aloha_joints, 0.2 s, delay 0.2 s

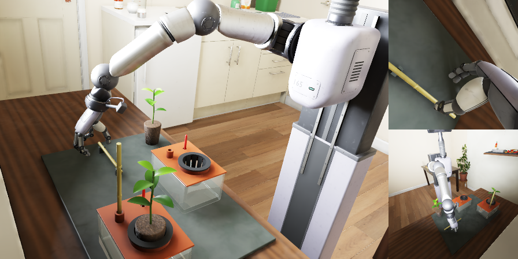R joints 107 7 -14 57 20 -34 -20, 607 -279 60, -34 0 -94, 94 -9 -34, 52, tips 13 7 105, 20 71 105, 5 71 105, -8 34 56. Torso joints 757. Base. Camera 868 492 551, -54 -70 -46, -82 57 10
[1.860, 0.126, -0.252, 0.988, 0.352, -0.600, -0.350, 0.64, 0.013, 0.007, 0.105, 0.020, 0.071, 0.105, 0.005, 0.071, 0.105, -0.008, 0.034, 0.056, 0.757, 0.000, 0.000, 0.000]

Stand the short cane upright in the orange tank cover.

[1.850, 0.128, -0.252, 0.989, 0.354, -0.592, -0.344, 0.64, 0.012, 0.007, 0.104, 0.020, 0.071, 0.105, 0.005, 0.071, 0.105, -0.008, 0.035, 0.056, 0.757, 0.000, 0.000, 0.000]
